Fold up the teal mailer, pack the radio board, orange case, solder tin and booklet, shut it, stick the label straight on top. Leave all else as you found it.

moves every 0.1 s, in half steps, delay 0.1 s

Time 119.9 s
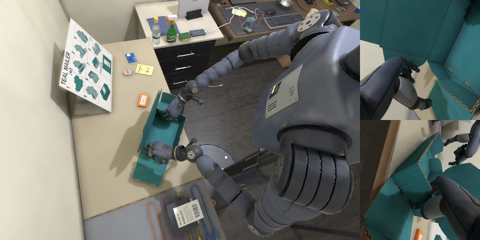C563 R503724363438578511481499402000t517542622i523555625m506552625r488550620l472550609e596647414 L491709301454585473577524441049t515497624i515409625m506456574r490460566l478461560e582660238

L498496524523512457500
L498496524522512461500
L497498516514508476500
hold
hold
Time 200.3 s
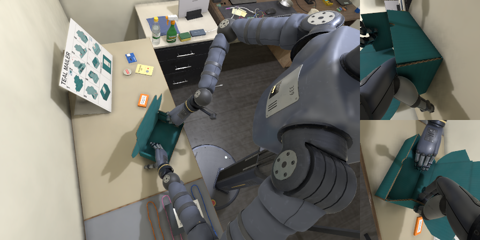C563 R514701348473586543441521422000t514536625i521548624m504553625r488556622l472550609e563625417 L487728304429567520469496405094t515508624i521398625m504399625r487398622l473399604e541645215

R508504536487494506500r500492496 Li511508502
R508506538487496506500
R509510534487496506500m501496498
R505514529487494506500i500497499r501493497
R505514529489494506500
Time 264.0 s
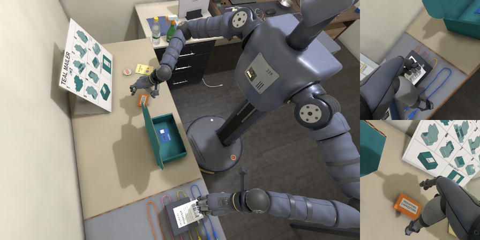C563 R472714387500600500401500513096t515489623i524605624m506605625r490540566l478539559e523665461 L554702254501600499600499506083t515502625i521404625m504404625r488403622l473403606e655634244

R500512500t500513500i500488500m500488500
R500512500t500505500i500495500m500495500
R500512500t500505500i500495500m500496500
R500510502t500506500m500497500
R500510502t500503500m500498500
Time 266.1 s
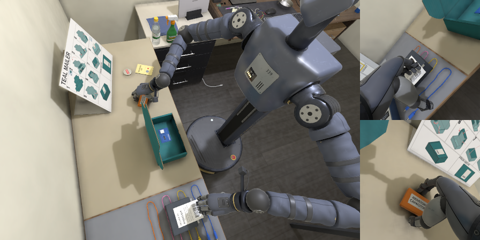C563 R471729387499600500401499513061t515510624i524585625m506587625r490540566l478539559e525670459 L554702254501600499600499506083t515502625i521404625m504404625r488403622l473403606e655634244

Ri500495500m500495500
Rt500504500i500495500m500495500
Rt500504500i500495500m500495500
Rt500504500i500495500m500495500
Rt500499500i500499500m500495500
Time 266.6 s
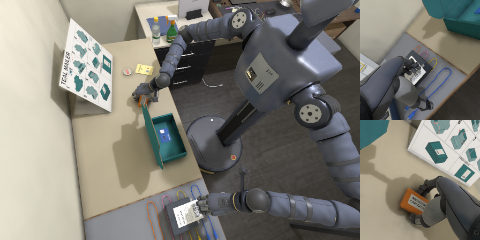C563 R471729387499600500401499513050t515514624i524578625m506581625r490540566l478539559e525670459 L554702254501600499600499506083t515502625i521404625m504404625r488403622l473403606e655634244

Rm500495500
Rm500495500
Rm500495500
Rt500504500i500498500m500499500
Rt500512499i500495499m500497499r500500498l501500498
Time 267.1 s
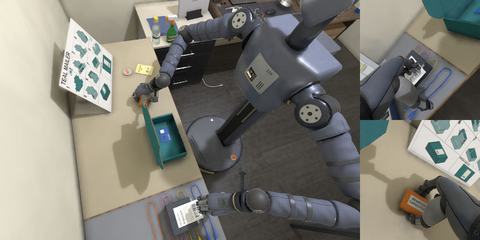C563 R471729387499600500401499513048t515513624i524577626m506576626r490540566l478539559e525670459 L554702254501600499600499506083t515502625i521404625m504404625r488403622l473403606e655634244

Rt501518498i499492499m500494498r500500497
Rt501519497i499492499m500492498l501500497
Rt501519497i499491499m500491498r500500497
Rr500500497l501500498
Ri499490498m500491498l500500498
Rr500500497l500500498
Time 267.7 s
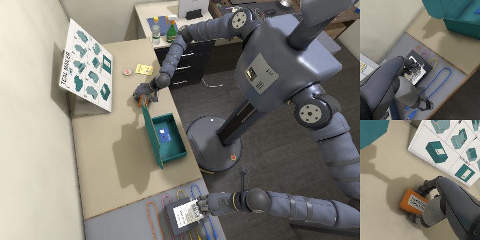C563 R471729387500600500401500513045t515515624i524575625m506576625r490540561l479539556e526670459 L554702254501600499600499506083t515502625i521404625m504404625r488403622l473403606e655634244

hold
R502500502i499491499r500501497l500501498
R502480502500498500500
R506454501
R516436499500498500500r500501498l500501498
R533430497500494500500
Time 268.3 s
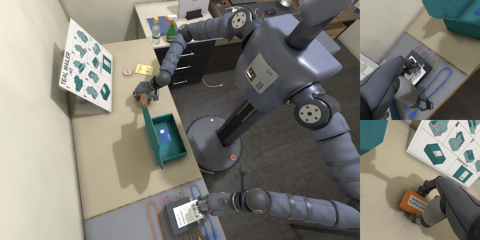C563 R472722388500600500401500512045t515515624i524575626m507576625r490541558l479540553e525667461 L554702254502600499600498506083t515502625i521404625m504404625r488403622l473403606e655634244

R555428497500490500500
R572430491500486498500r499501499l500501499e499476522
R579442474500484498500e494488501
R576454453500484500500e488508474
R564472427500482500500e481526444
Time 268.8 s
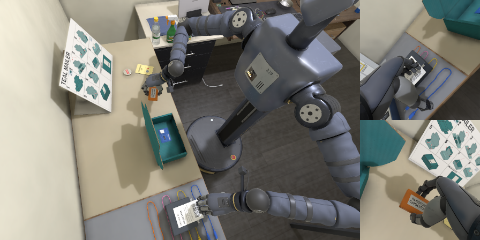C563 R488705385500600500400500502045t515515624i524575626m507576625r490542556l478542551e524663465 L554702254501600499600499506083t515502625i521404625m504404625r488403622l473403606e655634244

R553486407500482498500e478534420
R544496400500484498500e481536406
R538502399500484500500e485532402
R536502398500484500500e489526401
R537502396500486500500e493518402
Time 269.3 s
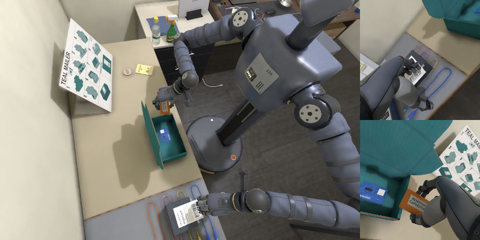C563 R502702360500600500401500486045t515515624i524575626m507576625r490542556l478542551e519672443 L554702254502600499600498506083t515502625i521404625m504404625r488403622l473403606e655634244

R535502396500486500500e497512402
R537502396498484500500e503508405
R536504398498484500500e506506410
R532508402498486500500e510502414
R517526420500488500500
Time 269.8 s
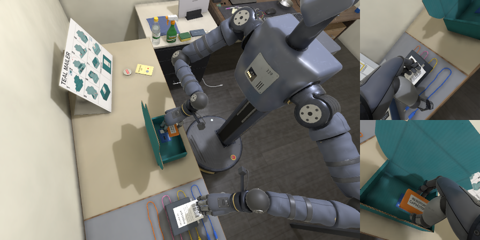C563 R513703329500600500405500470045t515515624i524575626m507576625r490542556l478542551e520675411 L554702254502600499600499506083t515502625i521404625m504404625r488403622l473403606e655634244

R497544441500492500500
R481566465498496500500
R476578486
R480574497
R488562500e511510508
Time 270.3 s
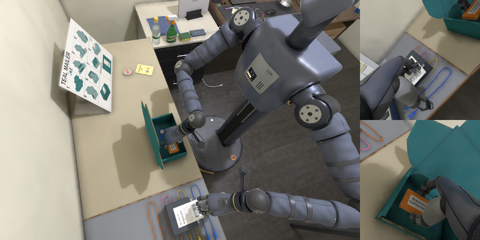C563 R512717317501600500406501465045t515515624i524575626m507576625r490542556l478542551e524677406 L554702254501600499600499506083t515502625i521404625m504404625r488403622l473403606e655634244

R496548501e507506505
R498534502t502514498i500493499m499493499r500501500
R500518502t501505500i500498500m500498500r500501500
Rt500499500i500501500m500501500r500499500
Rt500498500i500502500m500502500r500499500
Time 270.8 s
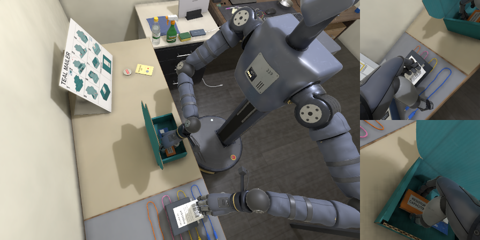C563 R510728316500600499406500465046t515515624i524575626m506576625r490543556l478542551e526679407 L554702254501600499600499506083t515502625i521404625m504404625r488403622l473403606e655634244

Rt500497500i500503500m500503500
Rt500496500i500504500m500504500
Rt500493500i500511500m500510500r500499502l501498504
Rt500496500i500512500m500511500r500499506l500499503
Ri500510499m500510500r500499505l501498506
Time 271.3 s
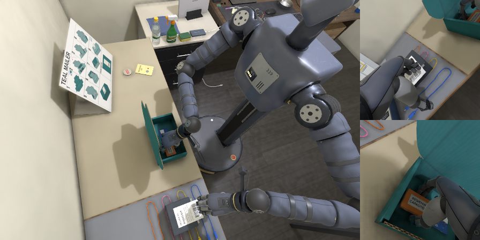C563 R510728316500600499406500465056t515510625i524580626m506580625r490542556l478542551e526679407 L554702254501600499600499506083t515502625i521404625m504404625r488403622l473403606e655634244

Ri500506499l500499503
Ri500500499r500500505l500500502
Ri500496500l500500502
Rm500502501r500500504
Rm500501501
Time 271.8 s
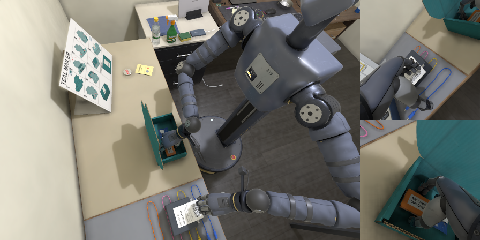C563 R510728317500600499406500465066t515507625i524588625m506588625r490540564l478540557e526679407 L554702254501600499600499506083t515502625i521404625m504404625r488403622l473403606e655634244

R500496500m500500501l501500501
R502468500l501500501
R506434503m500498500
R519412509m500497500l500499501
R529408519e480480499
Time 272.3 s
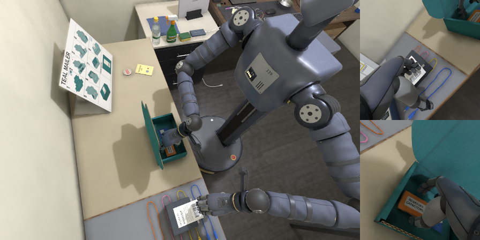C563 R511721317500600499406500466065t515507625i524586625m506588626r490540566l479540559e525678407 L554702254502600499600499506083t515502625i521404625m504404625r488403622l473403606e655634244

R517426543
R499452571502502500500
R479478594
R465494608500502498500e485490609
R460500613500502498500e489482618
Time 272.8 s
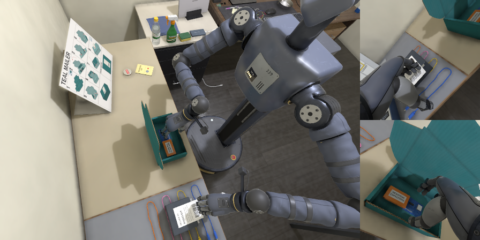C563 R512704332500600500406500466063t515507625i524586625m506586626r490540566l478539559e520675418 L554702254501600499600499506083t515502625i521404625m504404625r488403622l473403606e655634244

R460498611500502500500i500501501m500501500e497476619
R462498609500502500500e505470618
R462498609t500499500i500501500e514462618
R460500609502504500500e520454615
R458500609e525444611
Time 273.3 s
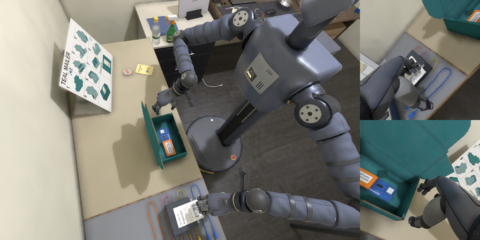C563 R501704363500600499405500468064t515507625i524587626m506587626r490540566l478539559e520668451 L554702254501600499600499506083t515502625i521404625m504404625r488403622l473403606e655634244

R453502606500502500500e530436604
R446502601500502500500
R436504597500504500500
R429506592t500499500m500501500
R421508587500502500500
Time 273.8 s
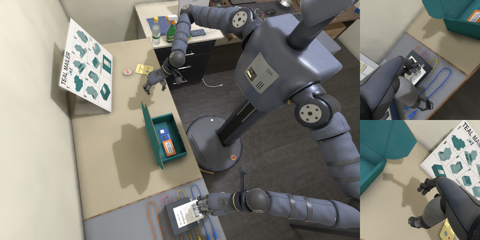C563 R485704394500600500404500471065t515507625i524587625m506587626r490540566l478539559e529647482 L554702254501600499600499506083t515502625i521404625m504404625r488403622l473403606e655634244

R420510584500502500500i500501500
R418510582500502500500
R418510582500504500500t500499500m500501500
R418508582
R418508582
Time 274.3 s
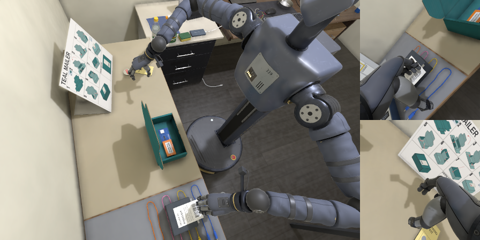C563 R464707415501600499404501473067t515506625i524588625m506588626r490540566l478539559e532640487 L554702254501600499600499506083t515502625i521404625m504404625r488403622l473403606e655634244

R420510580500502502500
R428514574500504502500
R447526554
R468536533e490512488
R488526514502500500500
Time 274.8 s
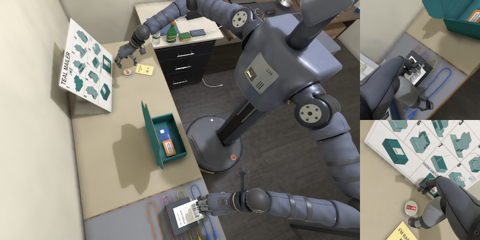C563 R444711435500600499403500475068t515506625i524588625m506588626r490540566l478539559e531640486 L554702254501600499600499506083t515502625i521404625m504404625r488403622l473403606e655634244

hold
hold
hold
hold
R500524502
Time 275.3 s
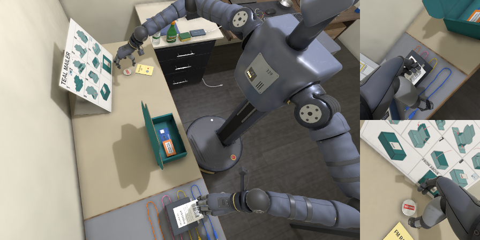C563 R442714437500600500403500475068t515505625i524588625m506588626r490540566l478539559e530641485 L554702254501600499600499506083t515502625i521404625m504404625r488403622l473403606e655634244

R498546502
R498552500
R498546502
R500542500
R500534500
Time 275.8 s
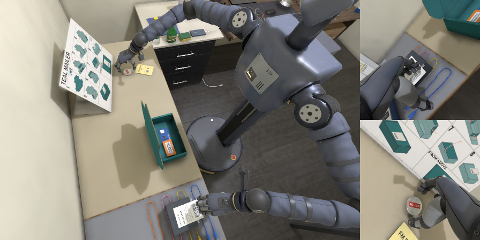C563 R442725437501600500403500475068t515505625i524588625m506588626r490540566l478539559e529646482 L554702254502600499600499506083t515502625i521404625m504404625r488403622l473403606e655634244

R502520500
Rt500505500i500495500m500496499
Rt500505500m500495499
Rt501505500i500495500m500495500
Rt501506500i500495500m500495500
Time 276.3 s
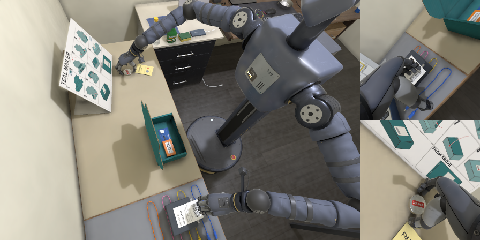C563 R442728437501600500403501475063t514506624i524584625m506584625r490540566l478539559e529648481 L555702254501600499600499506083t515502625i521404625m504404625r488403622l473403606e655634244

Ri500495500m500495500
Rt501506500i500495500m500495500
Rt501506500i500495500m500495500
Rt501502500i500495500m500495500
Ri500495500m500495500
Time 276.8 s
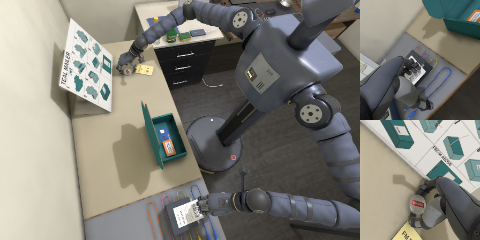C563 R442728437501600500403501475056t514507624i524577625m506578625r490540566l478539559e529648481 L555702254501600499600499506083t515502625i521404625m504404625r488403622l473403606e655634244

Ri500495500m500495500
Ri500495500m500495500
Ri500495500m500495500
Ri500495500m500495500
Ri500495500m500495500
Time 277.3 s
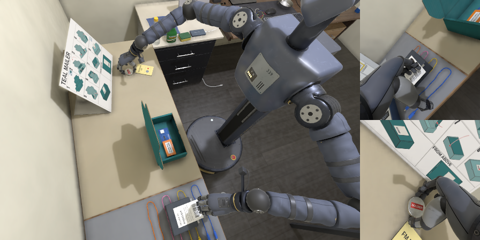C563 R442728437501600500403501475049t515506624i524569625m506570625r490540566l478539559e529648481 L555702254501600499600499506083t515502625i521404625m504404625r488403622l473403606e655634244

Ri500495500m500495500
Ri500495500m500495500
Ri500497500m500500499
Rt501511500i499498499m500498499r500500499
Rt501518500i499495498m500495498r500500497l501501498
Rt501524498i499493497m500492497
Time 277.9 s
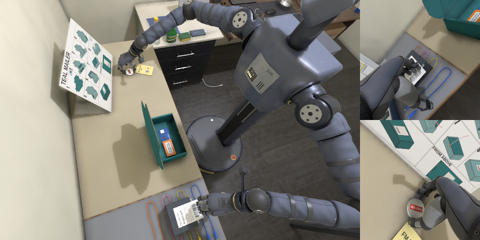C563 R442728437501600500403501475044t515506624i524564626m506565625r490540566l478539559e529648481 L555702254501600499600499506083t515502625i521404625m504404625r488403622l473403606e655634244

Rr500500497l501501497
Rt502523498i499492498m499492497r500500497
Rl501500498
Rr500500497l500500498
Rl500500498
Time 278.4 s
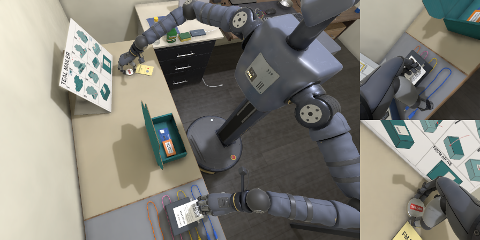C563 R442728437501600500403501475041t514508624i524564625m506565625r490540562l479540556e529648481 L555702254501600499600499506083t515502625i521404625m504404625r488403622l473403606e655634244

R498506502
R500484500m500492498r500501497l500501498
R505460495
R519446481t501518498i499492498m500492498l500501498
R534442465t500511498i499492499m500492499r500501498l500501498
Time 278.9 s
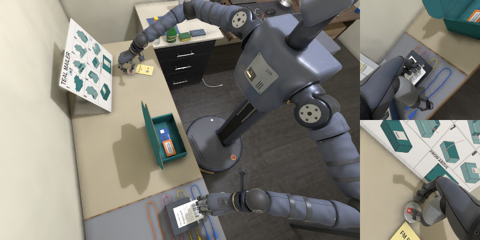C563 R443723436500600500403500475015t516527623i523557623m506558623r490541558l478541553e529646482 L554702254502600499600498506083t515502625i521404625m504404625r488403622l473403606e655634244

R555454446500498500500t500507499i499493499m500493499
R555472446t499497502i501501502m501500502r500499509l501498508
R529490470t499497503i501502503m500500503
Rt499499502i501501502
Rt500504501i500497501m500497501
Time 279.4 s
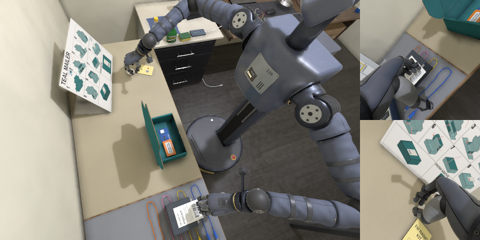C563 R454714426500600500403500474009t515530624i523554626m506553625r490540565l479539559e532641486 L554702254501600499600499506083t515502625i521404625m504404625r488403622l473403606e655634244

R500500502500500500500t500506500
R500498502500498500500t500499500i500510500m500511500
R499498504500488500500t500489500i501519499m500521500
R497500508500478500500t500479500i501529500m500526500
R494502511500476500500t500474500i500525500m500523500
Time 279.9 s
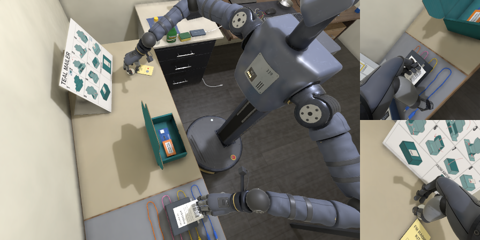C563 R453714427500600500405500468022t515528624i524564626m506565625r490540566l479539560e532641487 L554702254501600499600499506083t515502625i521404625m504404625r488403622l473403606e655634244

R494500511500476500500i499520500m500519500
R496500512500474500500
R496500512500474500500
R494500511500474500500
R494500509500474500500
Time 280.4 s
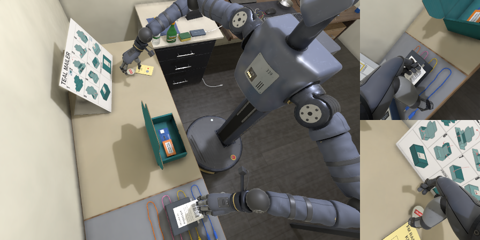C563 R452714430500600500416500446068t515505624i523589626m506588625r490540566l479539560e532639487 L554702254501600499600499506083t515502625i521404625m504404625r488403622l473403606e655634244

R496500510500474500500
R496500512500474500500
R496500510500474500500
R494500509500474500500
R494500509500474500500
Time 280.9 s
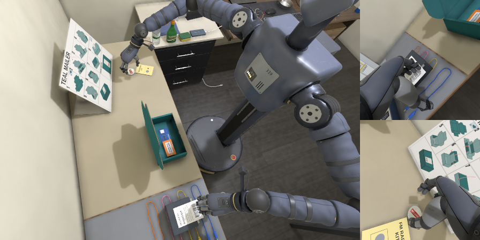C563 R451714432500600500432500427069t515505624i523589626m506588625r490540566l479539560e532640486 L554702254501600499600499506083t515502625i521404625m504404625r488403622l473403606e655634244

R496500510500474500500
R496500510500474500500
R496500510500474500500
R494500509500474500500
R494500511500476500500
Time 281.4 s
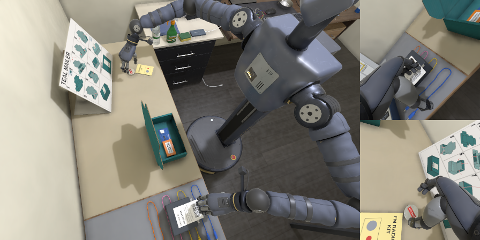C563 R449714435500600500452500412069t515505624i523589626m506589625r490540566l479539560e530643484 L554702254501600499600499506083t515502625i521404625m504404625r488403622l473403606e655634244

R494500511500476500500
R494500511500474500500
R496500510500474500500
R497500508500480500500
R497500504500490500500
